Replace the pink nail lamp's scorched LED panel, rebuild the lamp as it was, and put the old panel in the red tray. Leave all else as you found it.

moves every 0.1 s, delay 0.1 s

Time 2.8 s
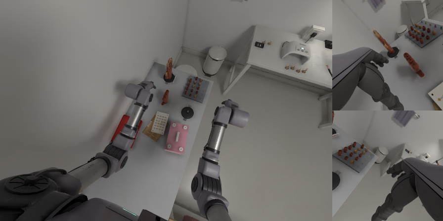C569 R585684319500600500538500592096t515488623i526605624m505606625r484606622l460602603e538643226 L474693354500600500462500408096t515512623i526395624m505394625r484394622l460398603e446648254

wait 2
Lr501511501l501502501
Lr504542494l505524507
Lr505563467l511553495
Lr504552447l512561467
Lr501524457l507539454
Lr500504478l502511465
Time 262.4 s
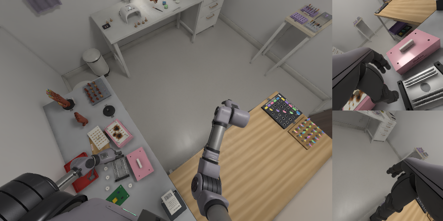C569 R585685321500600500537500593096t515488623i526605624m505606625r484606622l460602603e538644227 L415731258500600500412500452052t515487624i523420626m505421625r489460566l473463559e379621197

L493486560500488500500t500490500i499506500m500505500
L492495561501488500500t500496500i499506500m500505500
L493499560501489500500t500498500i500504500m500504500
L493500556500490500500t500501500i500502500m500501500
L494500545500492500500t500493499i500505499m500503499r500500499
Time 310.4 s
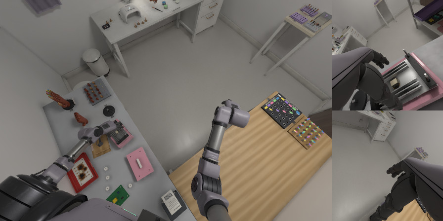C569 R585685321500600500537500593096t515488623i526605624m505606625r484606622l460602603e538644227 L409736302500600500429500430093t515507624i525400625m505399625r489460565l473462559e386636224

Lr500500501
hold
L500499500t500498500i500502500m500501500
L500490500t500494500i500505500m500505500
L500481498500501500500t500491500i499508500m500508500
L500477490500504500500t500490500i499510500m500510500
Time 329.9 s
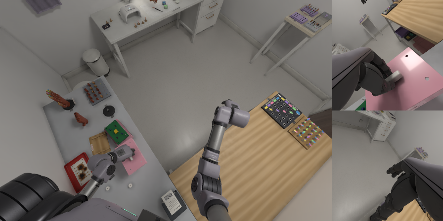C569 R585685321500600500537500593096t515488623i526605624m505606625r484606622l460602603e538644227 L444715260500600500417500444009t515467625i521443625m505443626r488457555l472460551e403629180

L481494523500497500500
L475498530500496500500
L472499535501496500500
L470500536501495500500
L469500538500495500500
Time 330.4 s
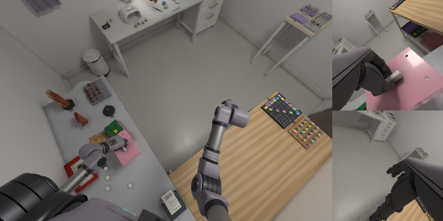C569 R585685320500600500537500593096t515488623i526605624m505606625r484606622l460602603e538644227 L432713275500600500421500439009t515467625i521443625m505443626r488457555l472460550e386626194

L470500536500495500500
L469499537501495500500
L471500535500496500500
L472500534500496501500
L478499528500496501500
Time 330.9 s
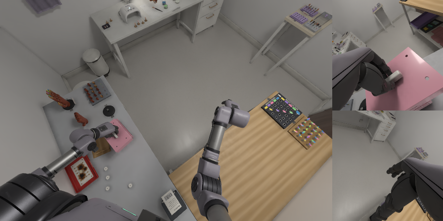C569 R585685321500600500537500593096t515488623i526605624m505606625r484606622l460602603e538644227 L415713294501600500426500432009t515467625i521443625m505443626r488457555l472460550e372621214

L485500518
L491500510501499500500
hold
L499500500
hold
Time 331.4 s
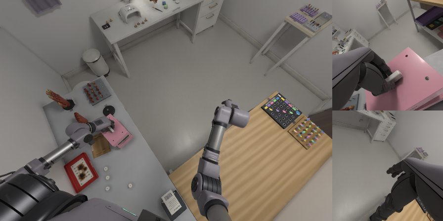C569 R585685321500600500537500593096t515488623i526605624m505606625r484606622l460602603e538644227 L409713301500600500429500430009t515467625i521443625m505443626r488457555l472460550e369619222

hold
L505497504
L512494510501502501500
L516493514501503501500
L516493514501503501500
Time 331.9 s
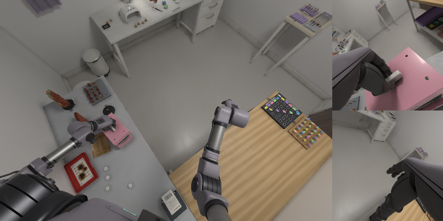C569 R585685321500600500537500593096t515488623i526605624m505606625r484606622l460602603e538643227 L412712304499600501427500431009t515467625i521443625m505443625r488457555l472460550e371620222

L511494509
hold
Lt501485495i499507498m500508496
hold
L500500500
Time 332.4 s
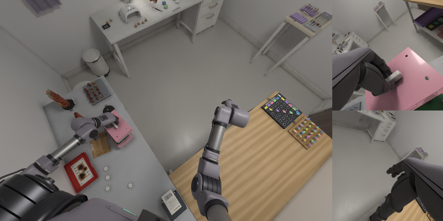C569 R585685321500600500537500593096t515488623i526605624m505606625r484606622l460602603e538644227 L416710307499600502426500433009t515467625i521443626m505443625r488457555l472460550e373624224

L497502498
L493504494
L489506491
L488507490
L489508491
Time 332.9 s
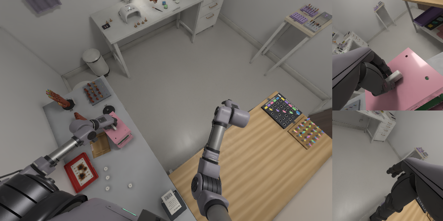C569 R585685321500600500537500593096t515488623i526605624m505606625r484606622l460602603e538644227 L413712304499600502426500433009t515467624i521443626m505443625r488457555l472460550e372622223

L491509492
L493513494
L497519497
L500523500
L501523501
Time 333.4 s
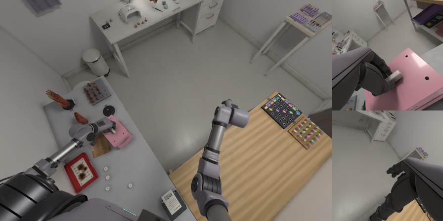C569 R585685321500600500537500593096t515488623i526605624m505606625r484606622l460602603e538643227 L409720301499600502426501433009t515467624i521443626m505443625r488457555l472460550e373624221

L500519501
L500513500
L500509500
L500508500
L500506501
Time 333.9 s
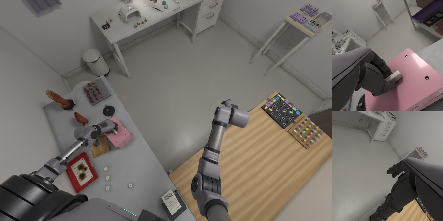C569 R585685321500600500537500593096t515488623i526605624m505606625r484606622l460602603e538644227 L410728301499600502426500433009t515467624i521443626m505443625r488457555l472460550e380631222

L499504501
L498502501
L499501499
L500500498m500509495
L501500498
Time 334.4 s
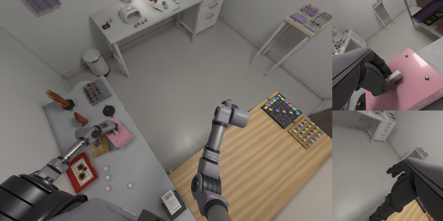C569 R585685321500600500537500593096t515488623i526605624m505606625r484606622l460602603e538644227 L409730301499600502426500433009t515467624i521443626m505443626r488457555l472460550e382632223

L502500500
L501500502
hold
L498500501
L497500500
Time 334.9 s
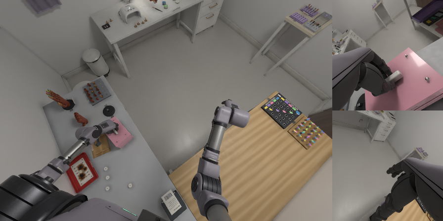C569 R585685321500600500537500593096t515488623i526605624m505606625r484606622l460602603e538644227 L410730302499600502426500433009t515467624i521443626m505444625r488457555l472460550e382632223

L498500499
L500500498
L501500499
hold
L500500501
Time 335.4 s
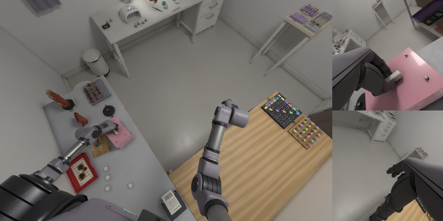C569 R585685321500600500537500593096t515488623i526605624m505606625r484606622l460602603e538644227 L410731301499600502426500433009t515467624i521443626m505444625r488457555l472460550e382632222

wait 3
L500500500t500490497i500505498m500506497
Lt500498500i500501500m500501500
Lt500501500i500499500m500499500
hold
Li500499500m500499500
Lt500501500i500499500m500499500
Lt500503500i500496500m500496500
Lt500507500i501491500m500492500r500502504l500501503
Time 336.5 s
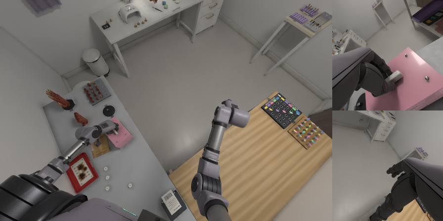C569 R585685321500600500537500593096t515488623i526605624m505606625r484606622l460602603e538644227 L409731301499600502426500433014t515470625i521441626m505441626r488457555l472460550e382632223

Lt500508500i501490500m500490500r500501505l500501504
Lt500504500m500493500r500501505l500501504
Lr500501506l500501505
Lt500497500i500501500m500501500l500501504
L500493499t500501500i500499500m500498500r500501504l500501504
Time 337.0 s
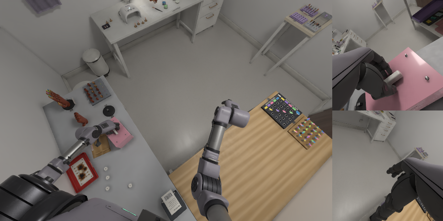C569 R585685321500600500537500593096t515488623i526605624m505606625r484606622l460602603e538644227 L410731301499600502426500433031t515476625i522431626m505431625r489459563l473462556e382632223

L499484498500501500500r500501502
L496481489500503500500r500501502
L494484477500505500500
L490491462500507500500
L486497450499509500500
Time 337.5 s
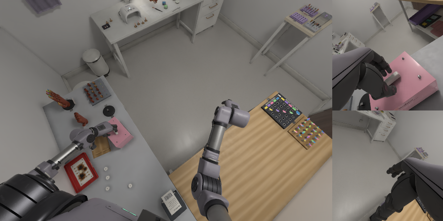C569 R585685321500600500537500593096t515488623i526605624m505606625r484606622l460602603e538644227 L408723294499600502422500437033t515477625i523430626m505430625r489460566l473462559e375625220

L484502444499511500500
L484506443499512499500
L486517447499511499500
L486529452499509500500
L488536453499509499500
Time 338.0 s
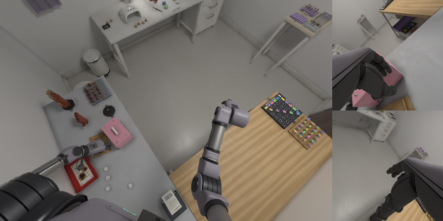C569 R584685321500600500537500593096t515488623i526605624m505606625r484606622l460602603e539644227 L400728265499600501412500453033t515477625i523430626m505430625r489460566l473462559e366611213

L488538454499509499500
L488538457499509500500
L489535460499509500500
L491528467499507500500
L494519477500505500500
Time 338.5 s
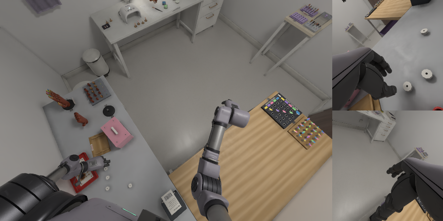C569 R585685321500600500537500593096t515488623i526605624m505606625r484606622l460602603e538644227 L394747242500600500406500467033t515477625i523430626m505430625r489460566l473462559e376623208

L497511487
hold
L499500500499500500500
hold
L500501501
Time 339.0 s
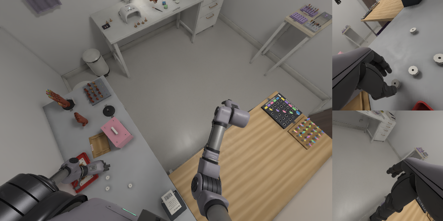C569 R585685321500600500537500593096t515488623i526605624m505606625r484606622l460602603e538644227 L392751238500600500405500470033t515477625i523430626m505430625r489460566l473462559e380627209

L500507501
L500514500500499500500
L500518500
L499518500
L500512501
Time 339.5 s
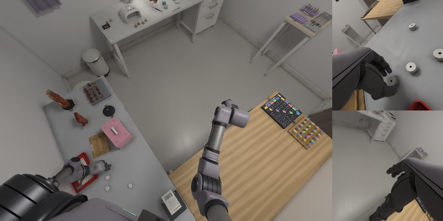C569 R585685321500600500537500593096t515488623i526605624m505606625r484606622l460602603e538644227 L392757238500600500405501469033t515477625i523430626m505430625r489460566l473462559e384632212

hold
hold
hold
Lt500497500i500504500m500501500
Lt500494500i499507500m500505500
Lt500493500i499508500
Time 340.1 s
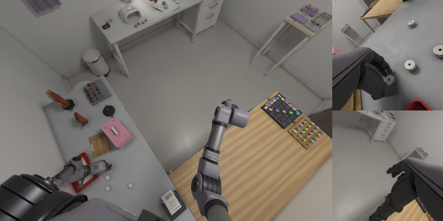C569 R585685321500600500537500593096t515488623i526605624m505606625r484606622l460602603e538644227 L392759238500600500405500469032t515477625i522430626m505430625r489460566l473462559e387635215

Lt500494500i499508499m500505500
Lt500495500i499508499m500506500
Lt500500499i500503499
Lm500506500
Lm500506500
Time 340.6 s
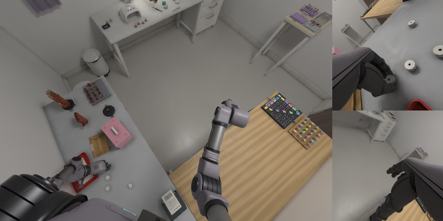C569 R585685321500600500537500593096t515488623i526605624m505606625r484606622l460602603e538644227 L392759238500600500405500469019t515472625i522438626m505438626r489460566l473462559e387635215

Lm500506500
Lt500496499i500502499m500501499
Lt501491498i500504499m500501498r500500498l500500499
Lt501486497i500506498m500503497r500500497l500500497
Lm500505497
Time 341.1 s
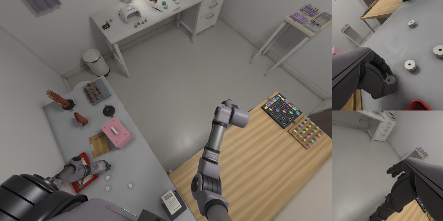C569 R585685321500600500537500593096t515488623i526605624m505606625r484606622l460602603e538644227 L392759238500600500405500469018t515473624i522439625m505441626r489460566l473462559e387635215

Lr500500497
Li499507498r500500497l500500498
Lm500505498l500500498
L500499500r500500497l500500498
L501493502l500499498
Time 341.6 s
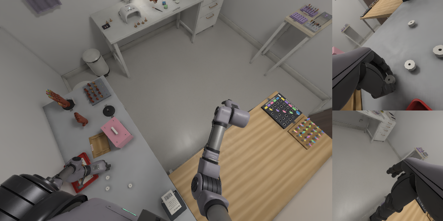C569 R585685321500600500537500593096t515488623i526605624m505606625r484606622l460602603e538644227 L392759238500600500405500469016t515471624i522439625m505441625r489460561l473462555e387635215

L503484505r500499497l500499498
L508472514
L516464526r500499498l500499498
L522458534500500500500
L525456537
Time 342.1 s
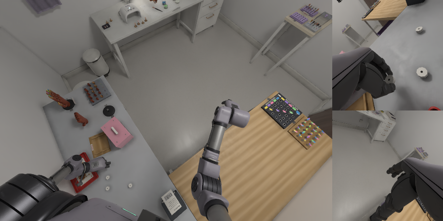C569 R584685321500600500537500593096t515488623i526605624m505606625r484606622l460602603e538643227 L396748244500600500405500470016t515471624i522439625m505441625r488459557l473461552e379626209

L524456536r500499499l500499499
L524457535
L522464534
L520475531
L518486528500492500500
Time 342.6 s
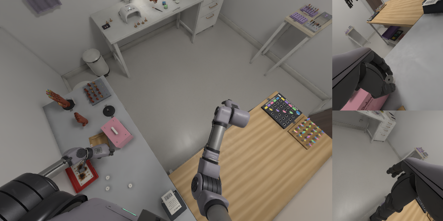C569 R584685321500600500537500593096t515488623i526605624m505606625r484606622l460602603e538644227 L408726263499600500405499470016t515471624i522439625m505441625r488458556l472460551e368614211

L516495525500481500500
L513500518500470500500
L509501512501463500500
L506501508501461500500
L505501507501460500500
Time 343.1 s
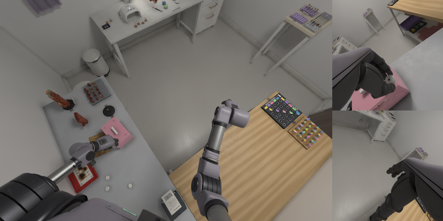C569 R585685321500600500537500593096t515488623i526605624m505606625r484606622l460602603e538644227 L415722275500600499423499436016t515471624i522439625m505441625r488458556l472460551e376621203

L506501507501460500500
L506501507501462500500
L506502507500462501500
L505502508500460501500
L506502509500456501500
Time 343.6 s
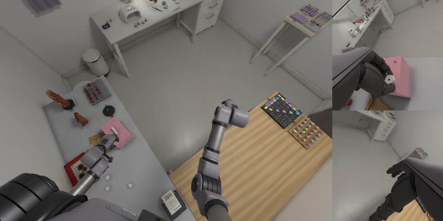C569 R584685321500600500537500593096t515488623i526605624m505606625r484606622l460602603e538644227 L418722279500600499484499401016t515471624i522439625m505441625r488458556l472460551e396631189

L507501510500451500500
L507501510500451500500
L506501510500451501500m500504499r500499500
L507501510500451501500
L508501510499450501500
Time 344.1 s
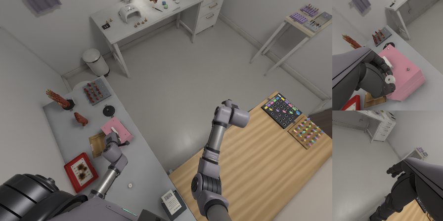C569 R584685321500600500537500593096t515488623i526605624m505606625r484606622l460602603e538644227 L421722285501600500565500424016t515471624i522439625m505441625r488458556l472460551e419642192

L507501510499450500500
L507501510499451500500
L508502510498450500500
L508502510498450500500
L507501510498451500500
